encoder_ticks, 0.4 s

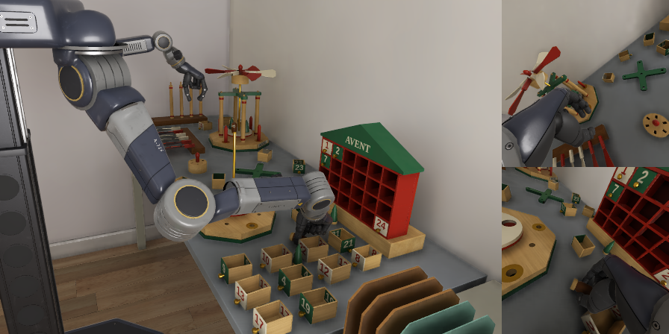R joints 56 49 -73 62 81 -60 -37, 545 -257 17, -15 22 -96, 83 55 -1, 8, tips 15 30 124, 15 63 125, 6 43 70, -10 40 62, -21 39 56. L joints 87 85 -81 93 82 -62 6, 485 450 254, 0 0 -100, -100 0 0, 26, tips 15 -26 125, 24 -67 125, 7 -67 125, -10 -40 66, -21 -39 59. Torso joints 581. Base. Camera 23 -1005 568, 41 83 -37, 90 -43 4
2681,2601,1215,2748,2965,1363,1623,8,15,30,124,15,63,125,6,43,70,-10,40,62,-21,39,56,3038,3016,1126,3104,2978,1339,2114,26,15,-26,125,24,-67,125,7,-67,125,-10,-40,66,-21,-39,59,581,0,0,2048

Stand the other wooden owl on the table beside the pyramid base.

2689,2609,1218,2770,2960,1349,1643,0,16,36,122,16,56,124,7,43,65,-10,40,59,-21,40,53,3038,3016,1126,3105,2978,1339,2114,26,15,-26,125,24,-68,125,7,-67,125,-10,-41,65,-21,-39,59,581,0,0,2048
